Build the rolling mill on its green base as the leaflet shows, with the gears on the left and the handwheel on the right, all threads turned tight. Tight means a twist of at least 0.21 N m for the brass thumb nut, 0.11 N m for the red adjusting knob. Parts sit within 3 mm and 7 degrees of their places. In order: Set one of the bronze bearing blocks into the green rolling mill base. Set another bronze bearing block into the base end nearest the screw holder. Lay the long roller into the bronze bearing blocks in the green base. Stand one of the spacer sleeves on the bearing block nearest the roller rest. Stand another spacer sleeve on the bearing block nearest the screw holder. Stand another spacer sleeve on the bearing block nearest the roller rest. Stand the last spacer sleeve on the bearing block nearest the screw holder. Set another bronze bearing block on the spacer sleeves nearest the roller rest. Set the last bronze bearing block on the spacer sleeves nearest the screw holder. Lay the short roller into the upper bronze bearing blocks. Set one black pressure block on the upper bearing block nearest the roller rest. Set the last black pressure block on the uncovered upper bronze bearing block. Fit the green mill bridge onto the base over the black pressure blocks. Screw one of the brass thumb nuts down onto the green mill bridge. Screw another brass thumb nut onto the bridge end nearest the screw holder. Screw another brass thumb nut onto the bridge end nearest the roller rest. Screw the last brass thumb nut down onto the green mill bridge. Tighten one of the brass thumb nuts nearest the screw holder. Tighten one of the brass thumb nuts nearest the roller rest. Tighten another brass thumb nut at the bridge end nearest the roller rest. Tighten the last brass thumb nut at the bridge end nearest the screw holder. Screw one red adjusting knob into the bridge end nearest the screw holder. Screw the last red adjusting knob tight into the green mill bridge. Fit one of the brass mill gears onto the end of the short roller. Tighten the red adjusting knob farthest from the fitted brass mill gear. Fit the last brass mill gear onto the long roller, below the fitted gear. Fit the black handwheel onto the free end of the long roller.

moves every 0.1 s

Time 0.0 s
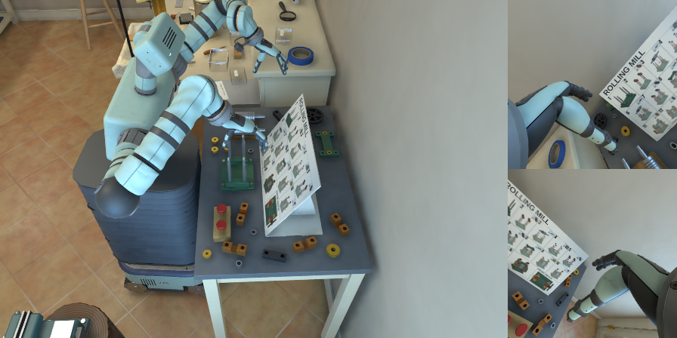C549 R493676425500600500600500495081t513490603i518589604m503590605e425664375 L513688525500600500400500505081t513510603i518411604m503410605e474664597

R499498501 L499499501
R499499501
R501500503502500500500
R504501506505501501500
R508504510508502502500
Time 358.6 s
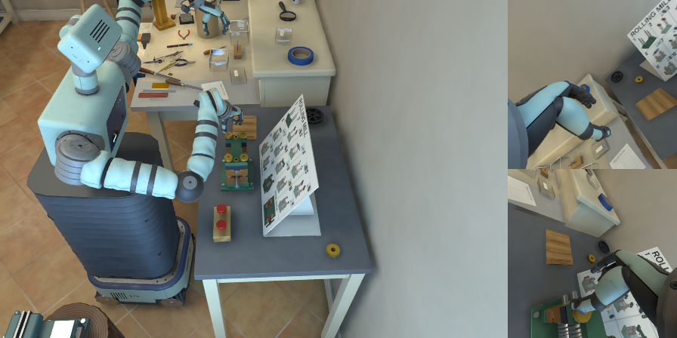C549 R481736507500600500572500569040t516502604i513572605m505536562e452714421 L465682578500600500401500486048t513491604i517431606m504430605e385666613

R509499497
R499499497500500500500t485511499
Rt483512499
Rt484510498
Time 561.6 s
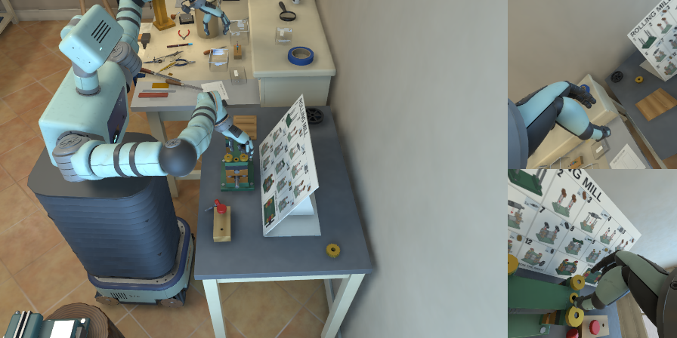C549 R489730471500600500589500455036t512506604i512573606m505537563e453671409 L465682578500600500401500486048t513491604i517431606m504430605e384666613

R504498501
R503499500
R503499500
R504498500
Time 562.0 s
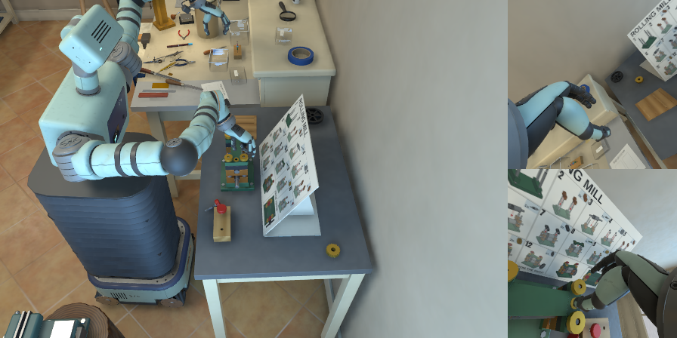C549 R491730471500600500589500455036t512506604i512573606m505537563e453671410 L465682578500600500401500486048t513491604i517431606m504430605e384666613

R505498499
R505499498
R504499497
R503498496
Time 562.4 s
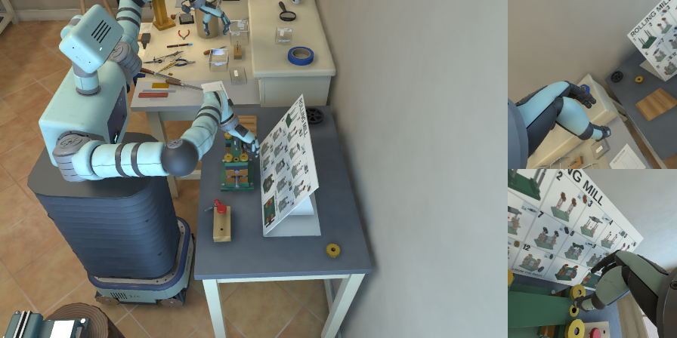C549 R494730471500600500589500455036t512506604i512573606m505537563e453672410 L465682578500600500401500486048t513491604i517431606m504430605e384666613

R503498496
R503499495
R502499494
R501498494
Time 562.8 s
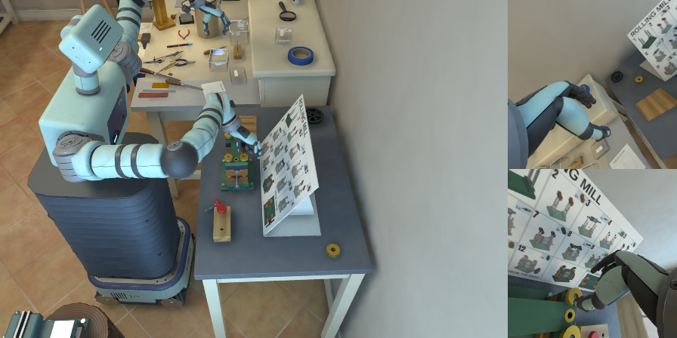C549 R496730469500600500589500455036t512506604i512573606m505537563e453673409 L465682578500600500401500486048t513491604i517431606m504430605e384666613

R500498494
R500498494
R499499494
R498499494
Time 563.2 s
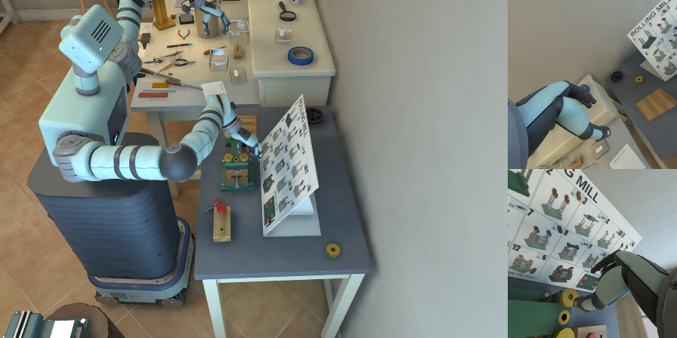C549 R496730467500600500589500455036t512506604i512573606m505537563e452673407 L465682578500600500401500486048t513491604i517431606m504430605e384666613

R497498494
R496498494
R495498494
R495499495
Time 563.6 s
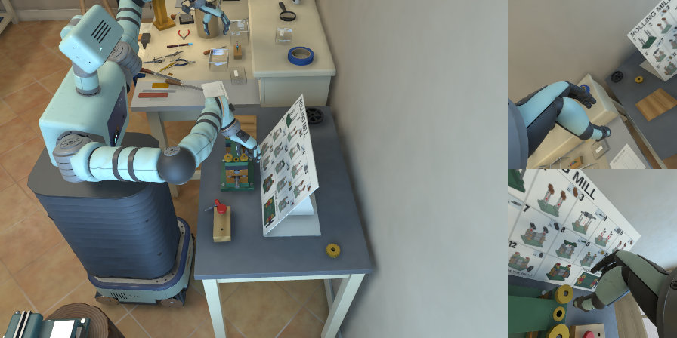C549 R495730465500600500589500455036t512506604i512573606m505537563e452672404 L465682578500600500401500486048t513491604i517431606m504430605e384666613

R495499496
R494499497
R494498497
R494498497
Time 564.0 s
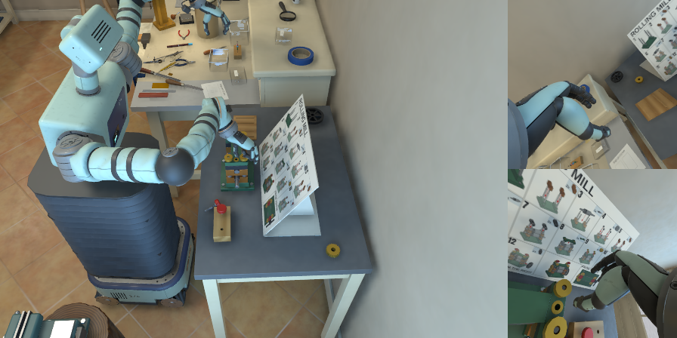C549 R493730463500600500589500455036t512506604i512573606m505537563e451672403 L465682578500600500401500486048t513491604i517431606m504430605e384666613

R493499499
R493499500
R494498500
R494498501
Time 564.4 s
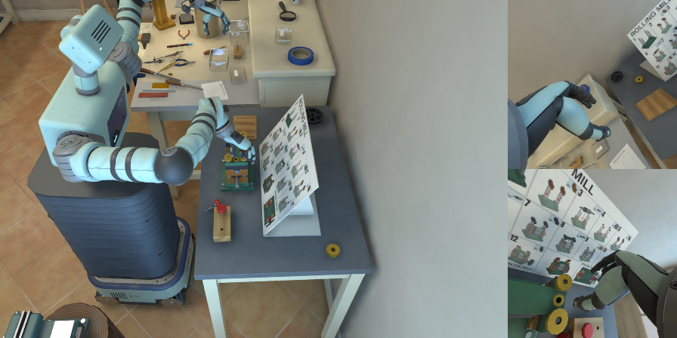C549 R491730463500600500589500455036t512506604i512573606m505537563e451671403 L465682578500600500401500486048t513491604i517431606m504430605e384666613

R494499502
R495499503
R495498503
R496498504
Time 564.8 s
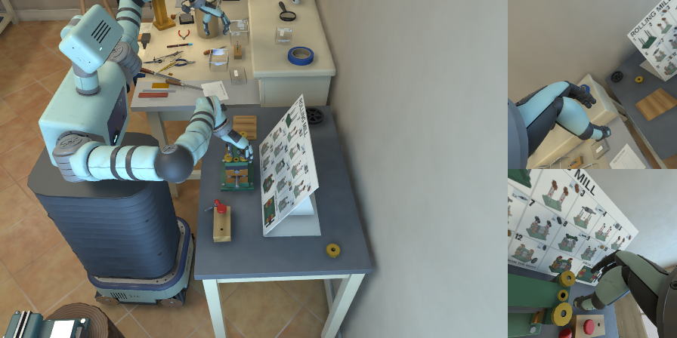C549 R489730465500600500589500455036t512506604i512573606m505537563e451670404 L465682578500600500401500486048t513491604i517431606m504430605e384666613

R497498505e502503504
R497499504e502504503
R498499504
R500498505
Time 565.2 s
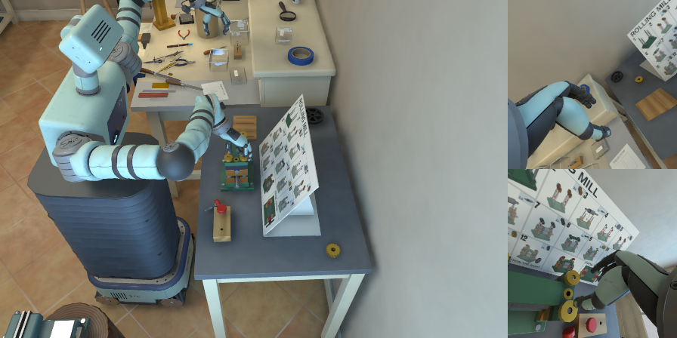C549 R488730467500600500589500455036t512506604i512573606m505537563e452671406 L465682578500600500401500486048t513491604i517431606m504430605e384666613

R500498505
R500499504
R502499503
R503499503
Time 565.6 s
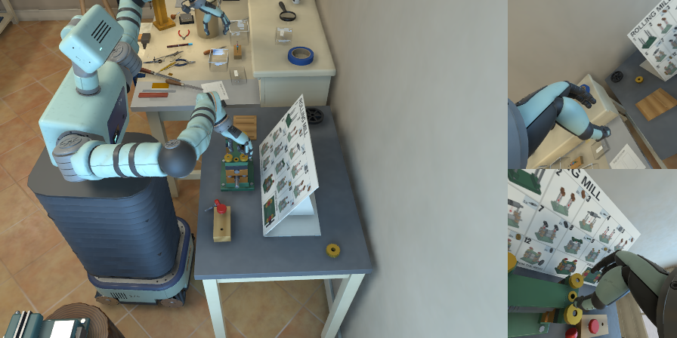C549 R489730470500600500589500455036t512506604i512573606m505537563e452671408 L465682578500600500401500486048t513491604i517431606m504430605e384666613

R502499503
R503498502
R504498501
R504499501
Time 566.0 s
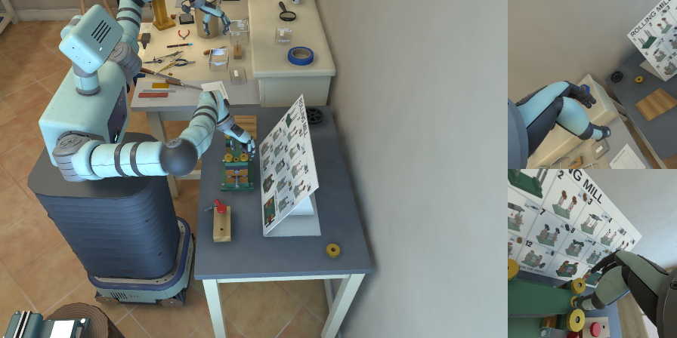C549 R491730471500600500589500455036t512506604i512573606m505537563e453671410 L465682578500600500401500486048t513491604i517431606m504430605e384666613

R504499500
R504498499
R504498498
R504498498
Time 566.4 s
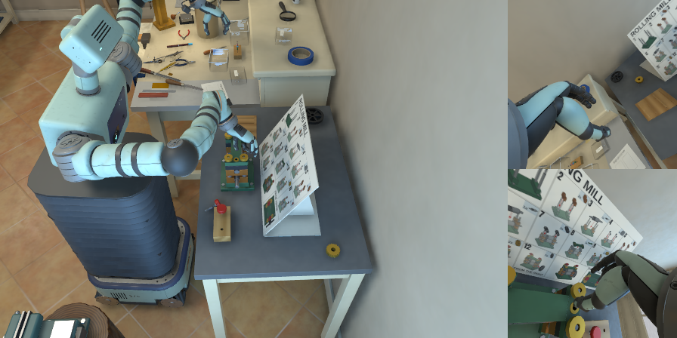C549 R493730471500600500589500455036t512506604i512573606m505537563e453672410 L465682578500600500401500486048t513491604i517431606m504430605e384666613

R504498497
R503499496
R503499495
R502499496
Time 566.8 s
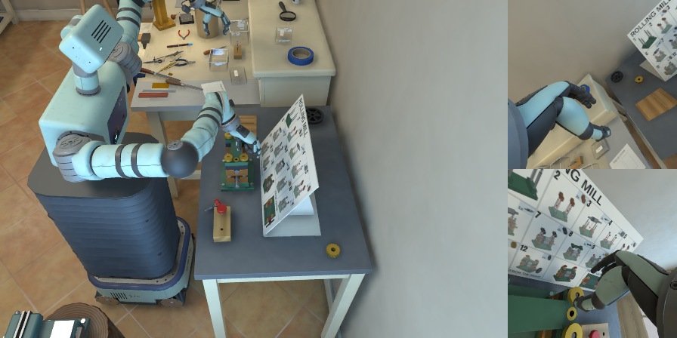C549 R495730470500600500589500455036t512506604i512573606m505537563e453673409 L465682578500600500401500486048t513491604i517431606m504430605e384666613

hold
hold
R500498499t500502500i500501499
R503498501t500506500i500497499
R505498505i500496500
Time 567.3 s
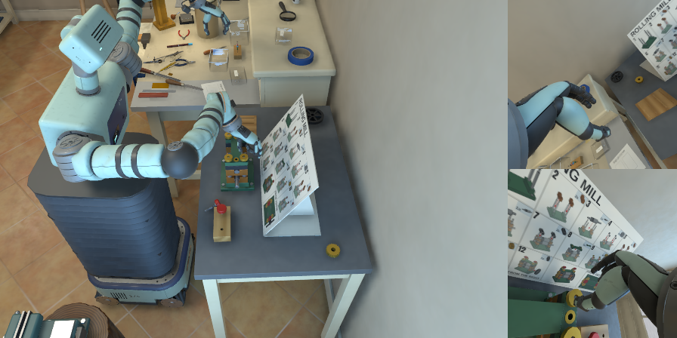C549 R496730470500600500589500455035t512507604i512573605m505537563e453673409 L465682578500600500401500486048t513491604i517431606m504430605e384666613

R496499510t500501500i500498500
R484498513t501506500i501492500m500500499
R477498509t500501500i500498500m499500500
R477498502500497500500t500506500i500494500
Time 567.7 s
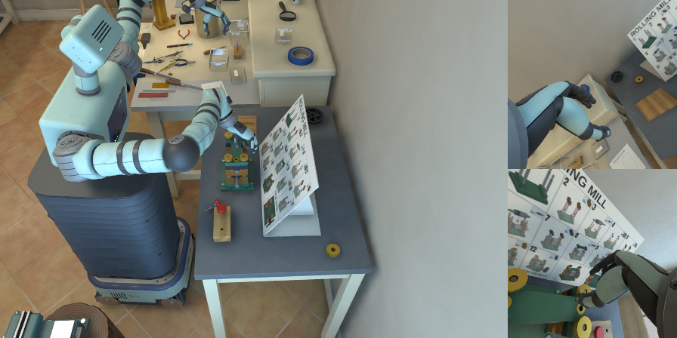C549 R493730475500600500589500455026t513513604i513566605m505537562e453671413 L465682578500600500401500486048t513491604i517431606m504430605e384666613

R482499494500481500500t500499500i500501500
R488500490501464501500e495529456
R491500488501456501500
R492499489500458500500m501500500
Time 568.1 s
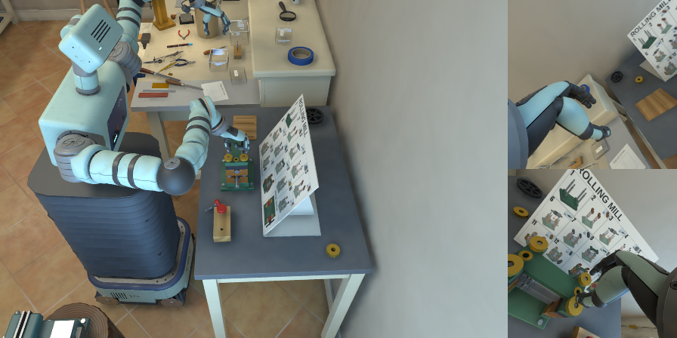C549 R485730472499600500600501500026t513513604i513567605m504537562e451680397 L465682577500600500401500486048t513491604i517431606m504430605e384665613

R495499493500474499500t500499500
hold
R499498501500499500500
hold
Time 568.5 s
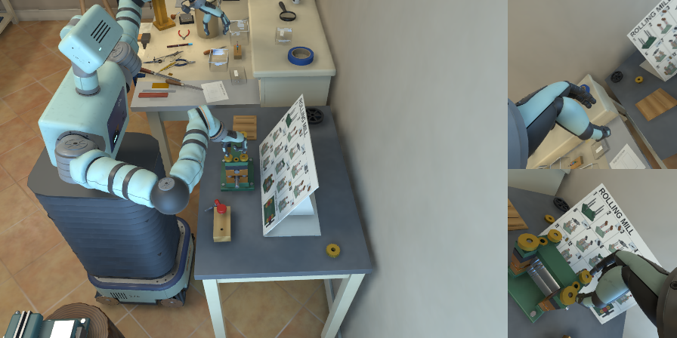C549 R484730470500600500597500523027t513512604i513567605m505537562e448684391 L465682577500600500401500486048t513491604i517431606m504430605e384666613

hold
R499499498
R499499498
R499499498
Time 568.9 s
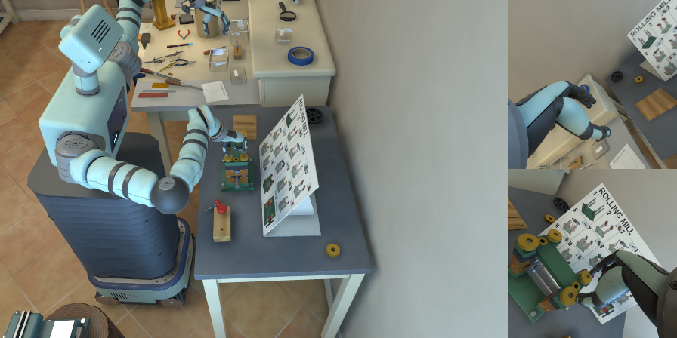C549 R484730470500600500597500523027t513512604i513567605m505537562e448684391 L465682578500600500401500486048t513491604i517431606m504430605e384666613

R499499499
hold
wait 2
Rt500505500i500495500
hold
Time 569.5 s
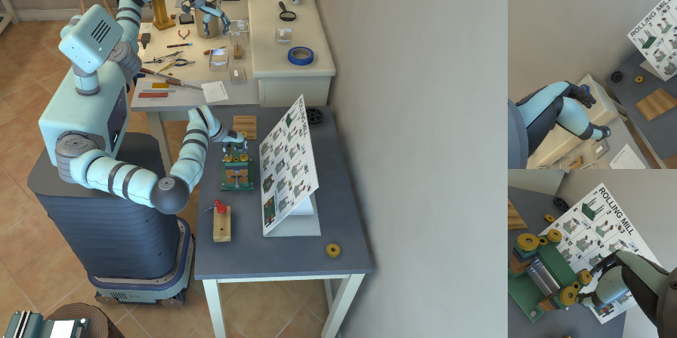C549 R484730470500600500597500523026t513513604i513566605m505537562e448684391 L465682578500600500401500486048t513491604i517431606m504430605e384666613

Rt500505500i500495500
Rt500504500i500495500
Rt500504500i500496500
Rt500504500i500496500
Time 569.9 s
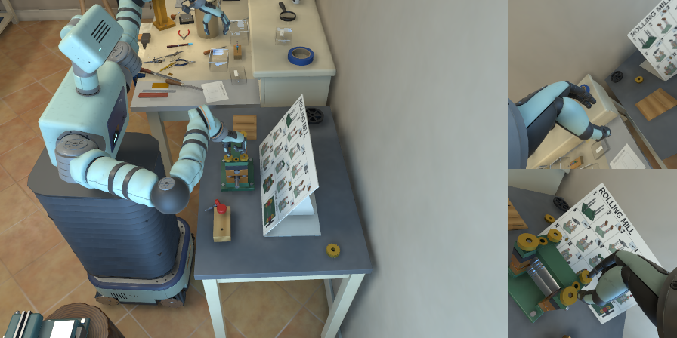C549 R484730470500600500597500523017t513519604i513559605m506537562e448684391 L465682578500600500401500486048t513491604i517431606m504430605e384666613

Rt500504500i500496500
Rt500504500i500496500
Rt500504500i500496500
Rt500504500i500496500
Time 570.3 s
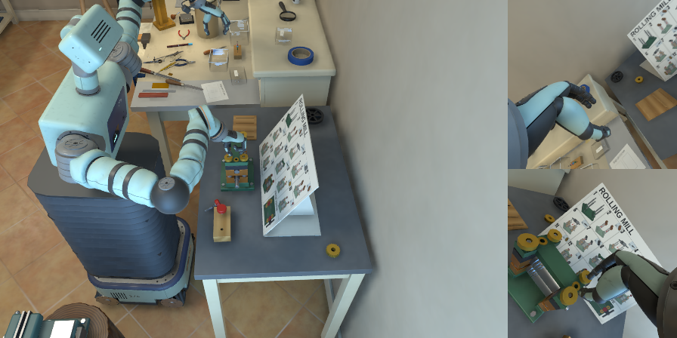C549 R484730470500600500597500523011t513523605i513555605m506537562e448684391 L465682578500600500401500486048t513491604i517431606m504430605e384666613

Rt500504500i500495500
Rt500504500i500495500
Rt499504500i500495500
Rt500505500i501495500
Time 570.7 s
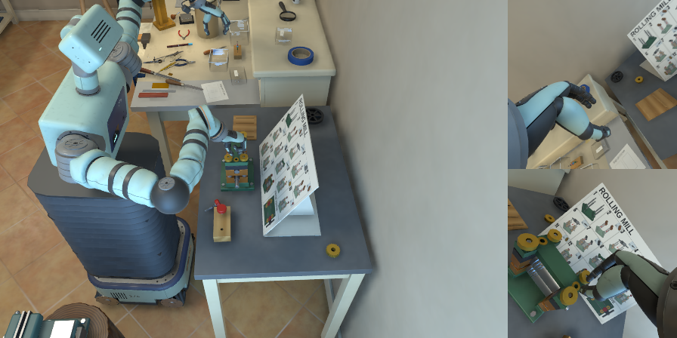C549 R484730470500600500597500523003t513528605i513549605m506537562e448684391 L465682578500600500401500486048t513491604i517431606m504430605e384666613

Rt500505500i501495500
Rt500505500i501495500
Rt500505500i500496500
Rt500505500i500497499
